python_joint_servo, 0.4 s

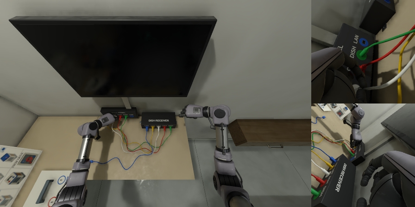R joints 24 15 101 66 -92 -68, 554 -189 196, 31 27 -91, 8 95 30, 10, tips 16 29 108, 22 64 109, 5 43 74, -11 40 66, -27 38 60. L joints 15 21 82 59 -55 -81, 597 333 50, 51 5 -86, -46 86 -22, 0, tips 13 -40 107, 21 -52 109, 5 -45 63, -12 -43 56, -28 -40 51. Torso joints 466. Base. Head 0 55. Camera 230 0 808, 57 0 -82, 0 -100 0
right.servo_j([0.420, 0.258, 1.757, 1.160, -1.600, -1.187])
right.gripper.move(0.010)
right.move_thumb(0.016, 0.029, 0.108)
right.move_index(0.022, 0.064, 0.109)
right.move_middle(0.005, 0.043, 0.074)
right.move_ring(-0.011, 0.040, 0.066)
right.move_little(-0.027, 0.038, 0.060)
left.servo_j([0.266, 0.368, 1.437, 1.036, -0.960, -1.419])
left.gripper.move(0.000)
left.move_thumb(0.013, -0.040, 0.107)
left.move_index(0.021, -0.052, 0.109)
left.move_middle(0.005, -0.045, 0.063)
left.move_ring(-0.012, -0.043, 0.056)
left.move_little(-0.028, -0.040, 0.051)
torso.move(0.466)
base.move(0.000, 0.000, 0.000)
head.move(-0.001, 0.959)

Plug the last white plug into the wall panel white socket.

right.servo_j([0.430, 0.255, 1.745, 1.158, -1.601, -1.192])
right.gripper.move(0.011)
right.move_thumb(0.016, 0.028, 0.108)
right.move_ring(-0.012, 0.040, 0.066)
right.move_little(-0.027, 0.038, 0.059)
left.servo_j([0.295, 0.362, 1.404, 1.048, -0.945, -1.450])
left.move_thumb(0.017, -0.052, 0.102)
left.move_index(0.020, -0.042, 0.103)
left.move_ring(-0.012, -0.042, 0.056)
left.move_little(-0.027, -0.040, 0.051)
